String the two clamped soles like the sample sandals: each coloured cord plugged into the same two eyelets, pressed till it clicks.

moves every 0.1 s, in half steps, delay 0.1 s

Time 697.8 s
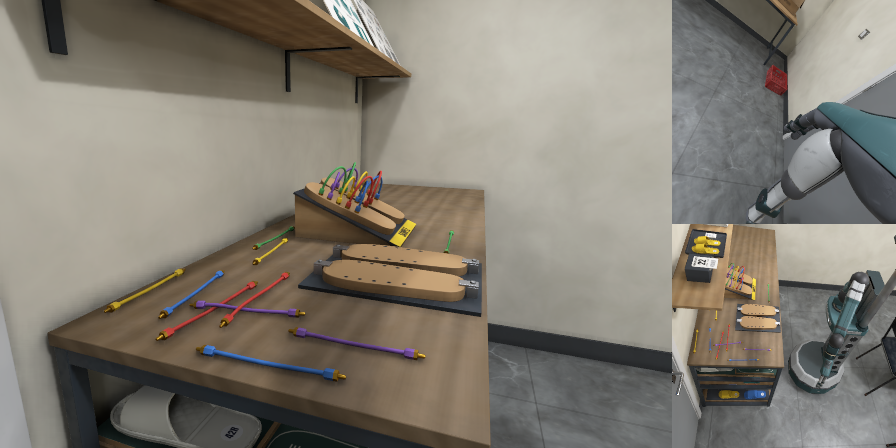C515 R560526274500600500431500428096t515488623i521606624m504606625e632432353

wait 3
Re497492497
Re493488494
R500502500e493484494
Re493484492
Re493480492
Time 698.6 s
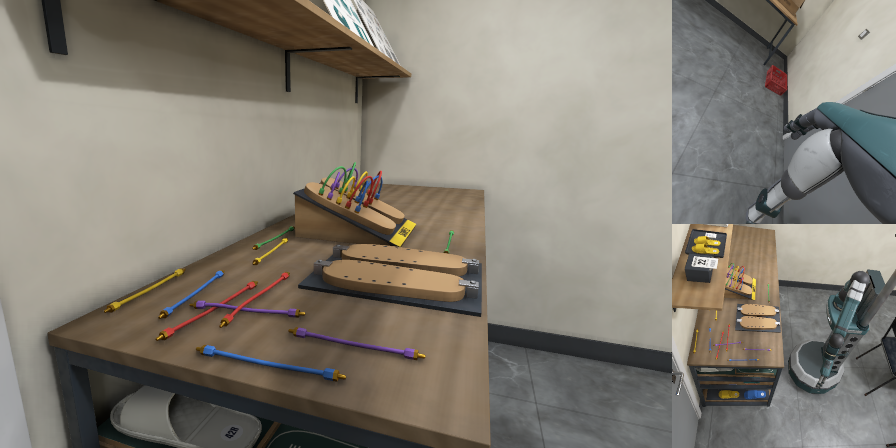C515 R560526273500600501431500428096t515488623i521606624m504606625e631429351

Re490478491
Re490476489
Re489474487
Re487474488
Re487474488
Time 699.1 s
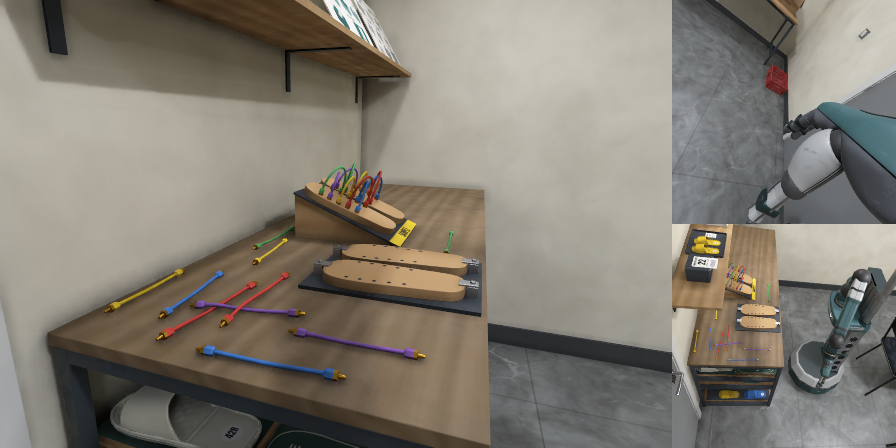C515 R560526273500600500431500428096t515488623i521606624m504606625e628423348

Re486476486
Re486476486
Re486476486
Re486476486
Re486476486
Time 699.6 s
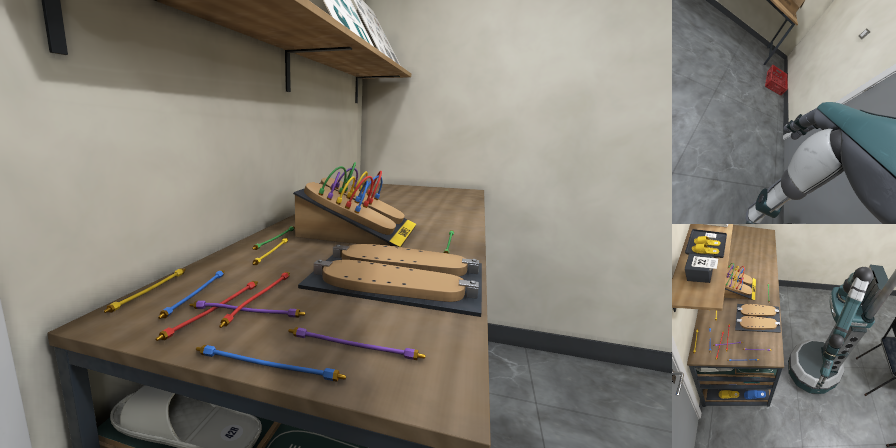C515 R560526273500600501431500428096t515488623i521606624m504606625e625417345

Re486478486
Re486480486
Re486480486
Re486480486
Re489482487
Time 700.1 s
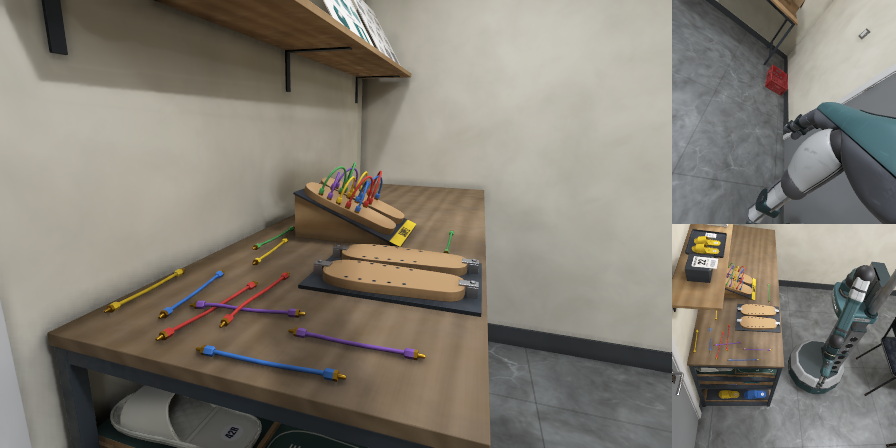C515 R560526273500600501431500428096t515488623i521606624m504606625e621410341

Re490486491
Re493488492
R500496500
Re497492497
hold
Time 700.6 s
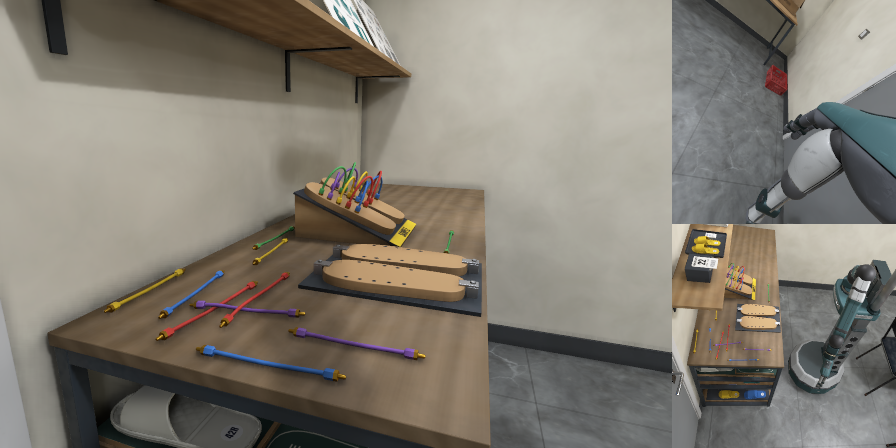C515 R560526273500600500431500428096t515488623i521606624m504606625e619408339

hold
R501500502
hold
hold
R494498543502506499500t500502501i500498501m500498500
R490500587503514497500t500512501i500488501m500488500
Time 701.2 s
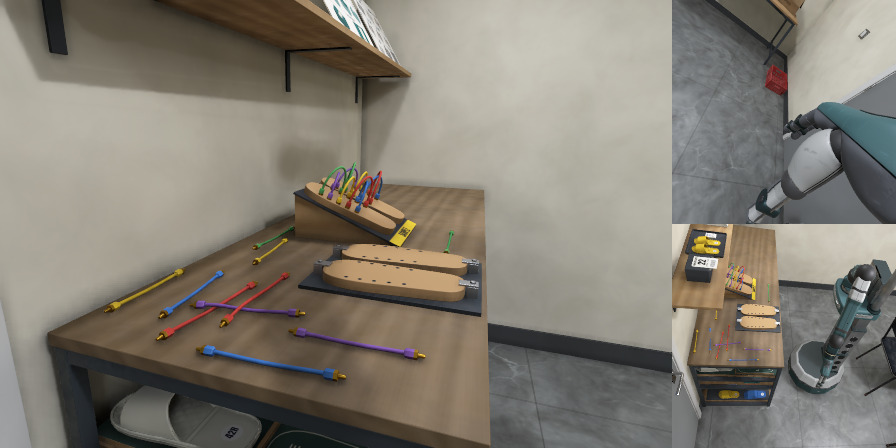C515 R559526277500600501429501429096t515488623i521605624m504606625e618406340

R485500608503518497500t500511501
R485500608503518497500t500513500i500488500m500488500
R486500606505518496500t500511500i500489500m500488500
R485500608505518496500t500512500i500488500m500488500
R485500610503520497500t500514500i500489500m500488500
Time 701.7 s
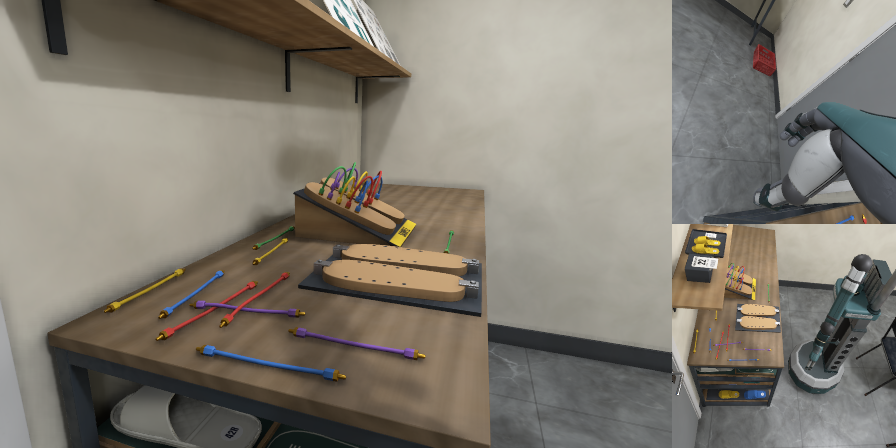C515 R557526302503600503420504440067t515505624i521587626m504589625e617401350

R488500611502520495500t500512500i500489500m500488500
R492502610504522494500t500504500i500498500m500499500
R492502610504522494500t500501500i500496500m500496500
R494502611504522494500t500499500m500499500
R498502610504522494500t500507499i500493499m500495499
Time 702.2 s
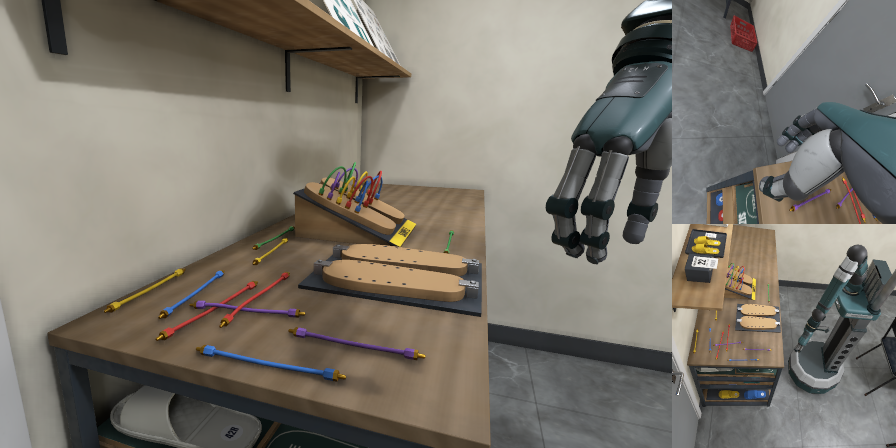C515 R555526333509600504409510459045t515516624i521576626m504577625e615395364

R501502611504522494500t500503500i500498500m500497500
R503502612502524495500t500506499i500496499
R509502612502524493500t500499500i500502500
R513502610502524493500
R519502610502524493500
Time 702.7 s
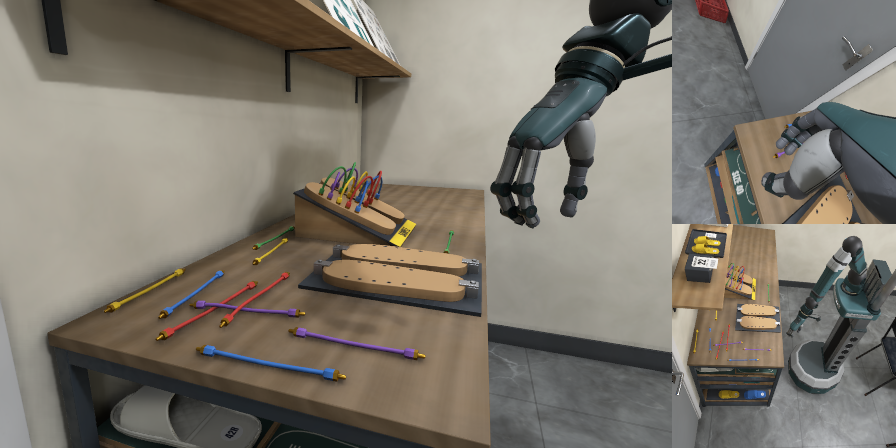C515 R557527361516599503403516480038t515520624i521573625m504574625e615392377

R523504609502526493500
R527504607502526493500
R533504605502526493500
R538504601501526491500
R541504598501526491500
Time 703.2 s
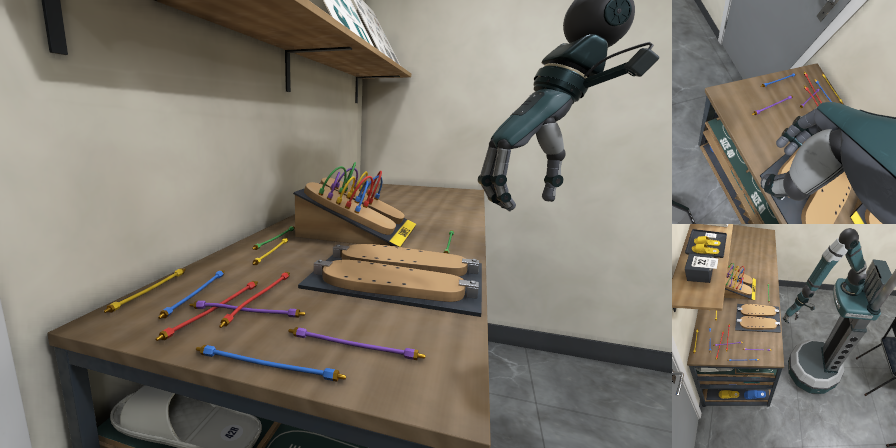C515 R566528387522597499403522504040t515519624i521574625m504574625e617389389

R544504595500526494500
R547504593500528494500
R550504590500528494500
R548504584500526494500
R531502555500516496500
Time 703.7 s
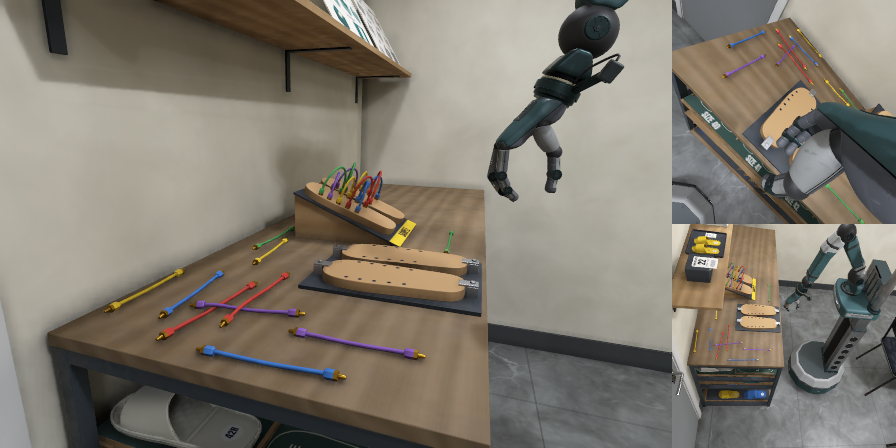C515 R578529409527596491408528528040t515519624i521574625m504574625e621388401

hold
R502500506
R500500504500500500500
B501500499
R501500502 B509500495
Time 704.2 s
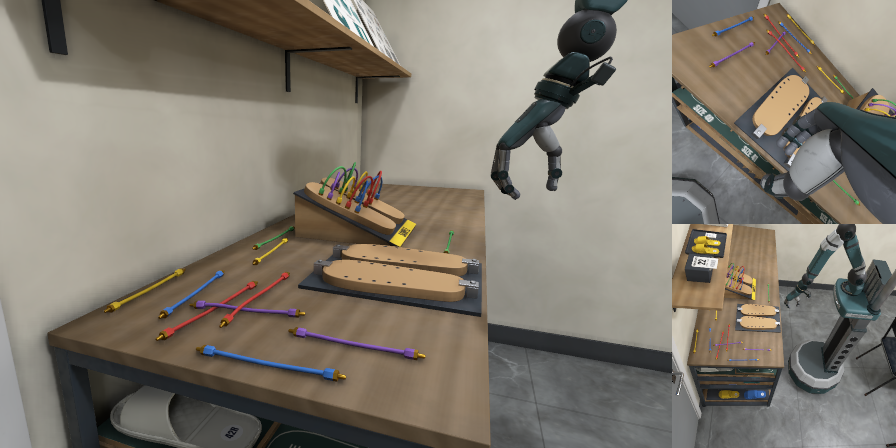C515 R580529412527596491409529530040t515519624i521574625m504574625e622388402

B523500488
B538499480
B550499473
B556499470
B555499471
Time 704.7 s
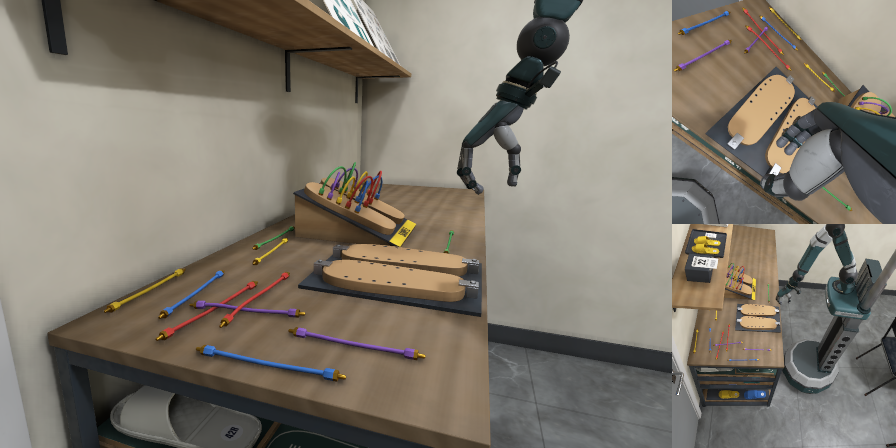C515 R566529426527596489411529536040t515519624i521574625m504574625e610388411

B547499474
B535499481
R504498499500500500500 B520500489
hold
hold
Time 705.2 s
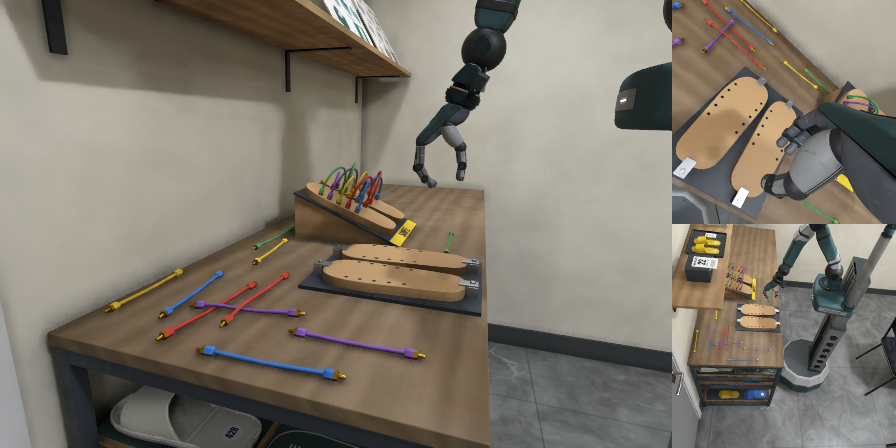C515 R552529442526596487414529542040t515519624i521574625m504574625e592388426

hold
hold
hold
hold
hold
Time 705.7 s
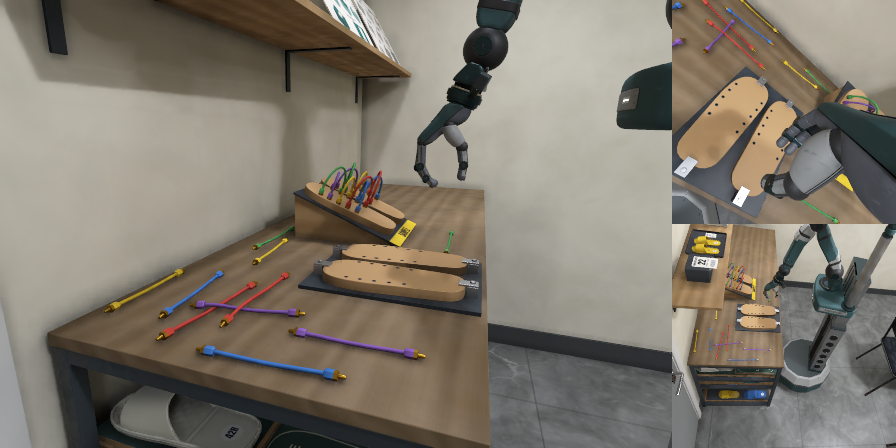C515 R552529441526596487414529542040t515519624i521574625m504574625e592388426

Rt500499501i500502501
Rt500492502i499509502m500490495
Rt500482501i497520501m501478480
Rt500477500i495523499m502471461
Rt500477498i495521497m502480456
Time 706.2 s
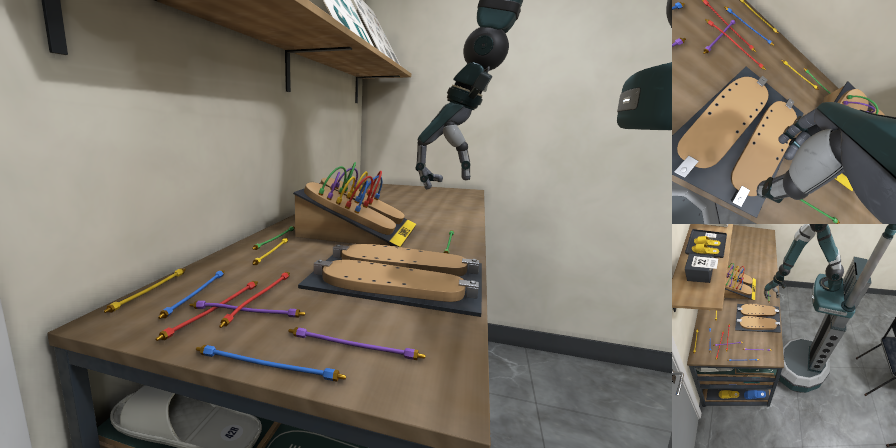C515 R552529441526596487414529542054t515503626i518593627m505552605e592388426

Rt500484497i497513497m501492471
hold
Rm500500496
hold
R490506489503492501500t500515501i499489501
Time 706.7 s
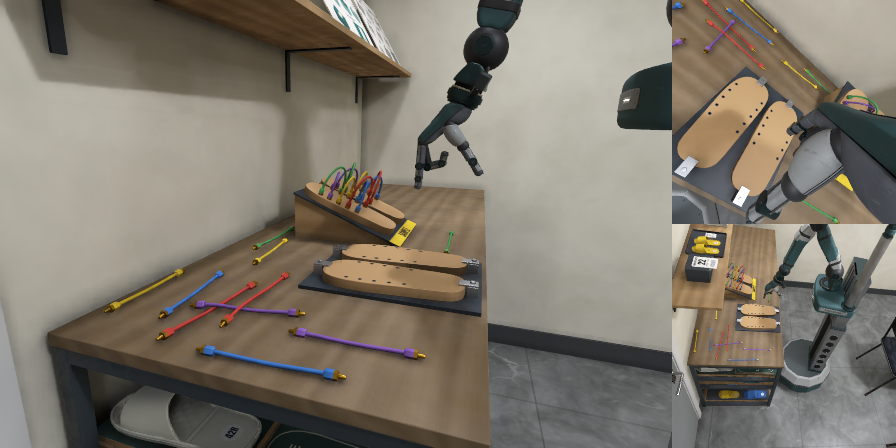C515 R552529441526596487414529542072t515488623i515606624m506544575e592388426

R470516471506478504500t501516500i500489502
R454524457508468505500t500515498i500487501
R448528453509464507500t500510492i500488491
R447528449510464509500t500512485i500489489
R449528449510464509500t501510485i501489483
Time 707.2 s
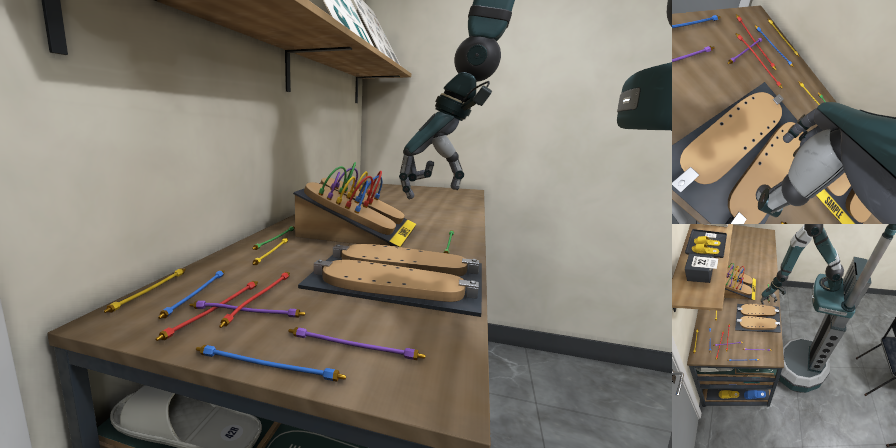C515 R541535432523597501404522519038t515510617i515584619m506543574e583393422

R448528447510464509500t501511490i501490489
R446530445510464509500t501510496i501490494
R445530444510464511500t500507498i501490498
R442530442510466511500t501503499i501495499
R442530442510466511500i500496500
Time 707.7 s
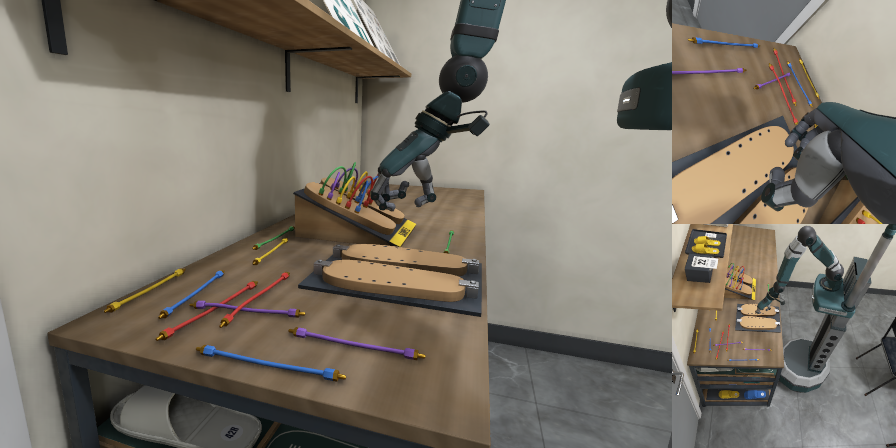C515 R528542421513598516401515491019t516523607i517570608m506543574e573400416

R442532442510466511500i500498500
R442534441511466513500t500502500
R439534439512466515500t499500500
R438534438514466514500t500504499i501495498m500500498
R438536436514466514500t500501500i500498500m500500499
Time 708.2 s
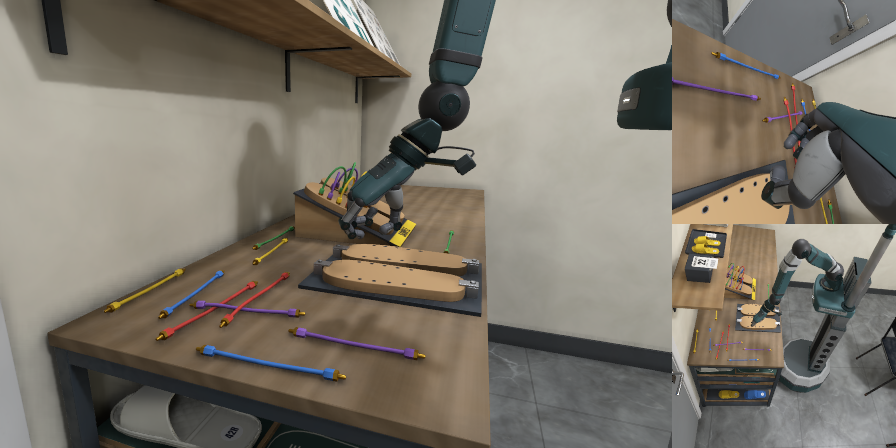C515 R511551406496596529408507462016t517524606i517568608m506543574e564412407

R438538436512468515500t501505499i501495499m500500498
R436538436513468517500t500500501i499503501m500500501
R433538435514468516500
R433540433514470516500
R442550441513474517500i500501500
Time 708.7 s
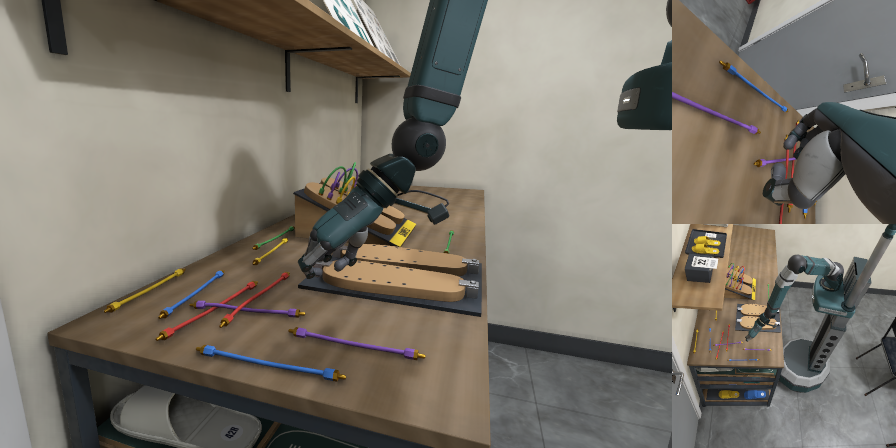C515 R491562389472588537424503435014t517526607i517568608m506543574e555430394

R457562454509480514500
R475554473505488509500
R490528489501496504500
hold
hold
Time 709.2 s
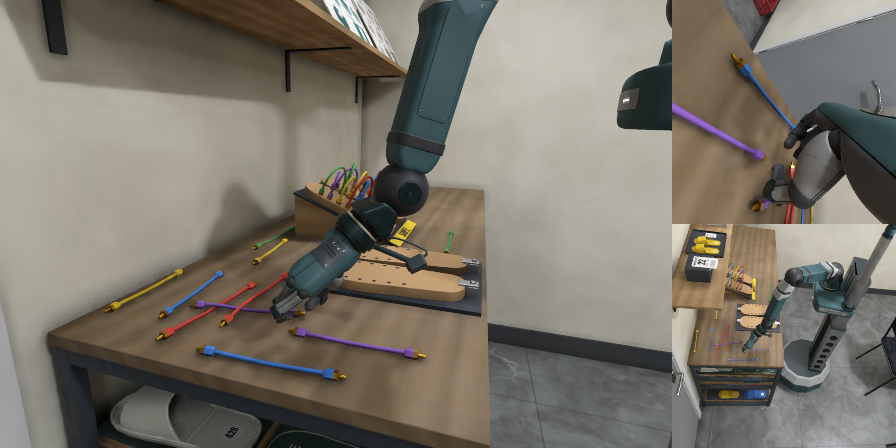C515 R484572382462584538430501428014t517526607i517568607m506543574e552443391

R502500499
hold
R503510501
R503530503
R503540503
R503536501
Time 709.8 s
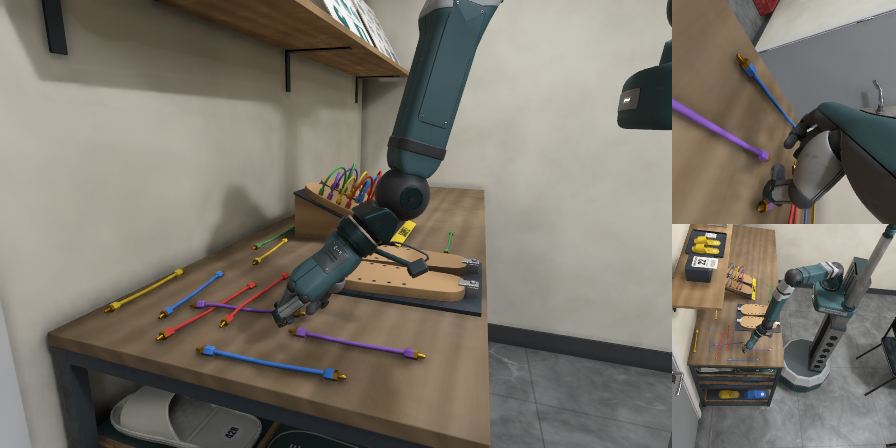C515 R484575382462584538430501428014t517526607i517568607m506543574e551446391

R502526499
R500520500
R500514500
hold
Rt501500500i500500501
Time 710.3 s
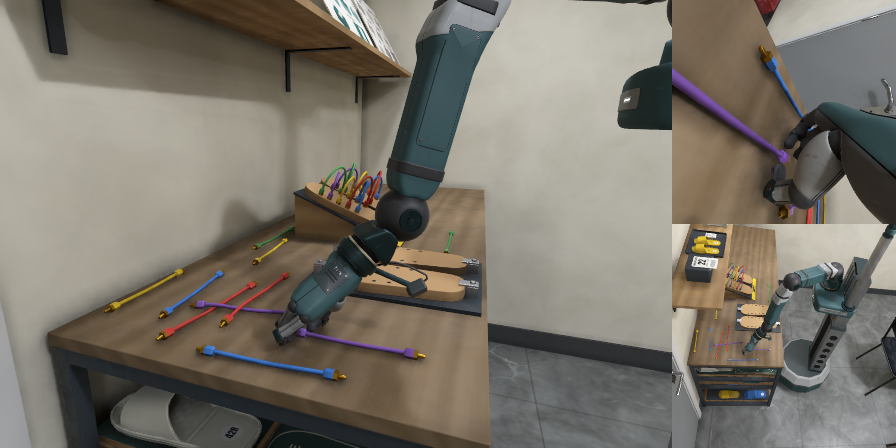C515 R484581383462584538430501428014t516526606i517567607m506543574e551452391

hold
R503510501i500501502
R503508501
R503504501
Rt501500501
hold
R501504504
hold
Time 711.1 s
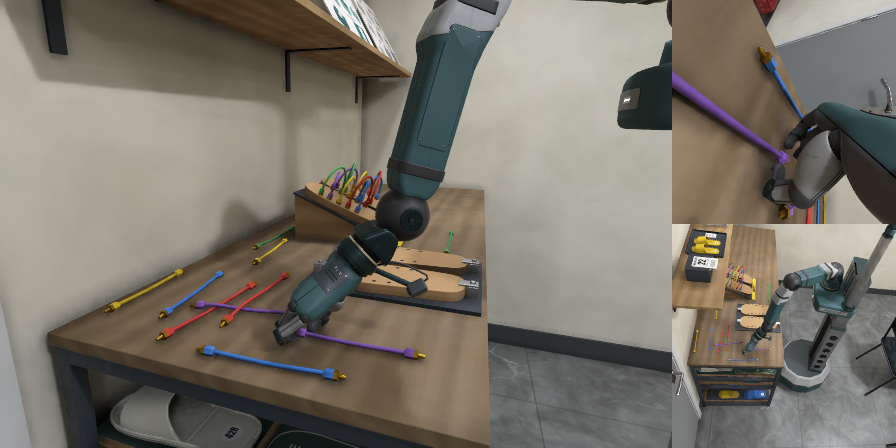C515 R484581382462584538430501428013t517527607i517567607m506543574e551451390

R501504502i499502502
Rt500505500i500496501
Ri500495500
Ri501495500
Ri501495500
Rt500502500i500495500
Rt500498500i500495500
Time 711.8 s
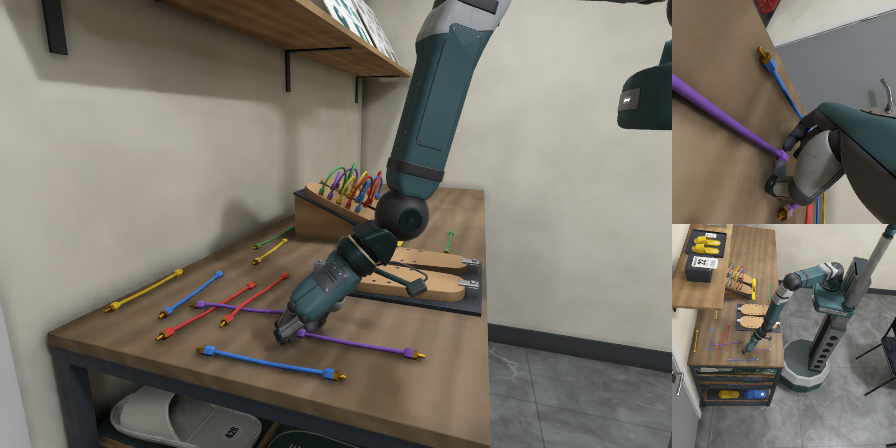C515 R484581382462584538430501428006t517531607i518563608m506543574e551451390

Rt500496500i500495500
hold
Ri500496501
Ri500496501
Ri500496501
